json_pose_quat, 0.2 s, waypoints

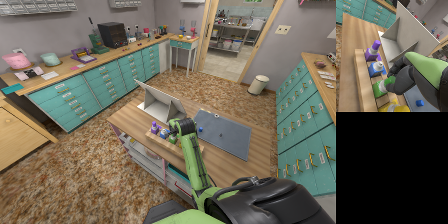R 479 -167 139, 1 0 -100, 100 -6 1, 16, tips 15 31 124, 24 60 125, 6 63 125, -10 44 55. Base. Head -17 46. Camera 125 -24 710, 67 -21 -72, -30 -95 0
{"arm": {"position": [0.479, -0.167, 0.139], "rotation": [0.003, 0.726, 0.687, 0.004], "gripper": 0.016, "thumb": [0.015, 0.031, 0.124], "index": [0.024, 0.060, 0.125], "middle": [0.006, 0.063, 0.125], "ring": [-0.010, 0.044, 0.055]}, "base": [0.000, 0.000, 0.000], "head": [-0.301, 0.801]}

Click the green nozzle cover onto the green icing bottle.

{"arm": {"position": [0.479, -0.167, 0.129], "rotation": [0.000, 0.726, 0.687, 0.001], "gripper": 0.001, "thumb": [0.016, 0.050, 0.118], "index": [0.023, 0.053, 0.122], "middle": [0.006, 0.054, 0.121]}}
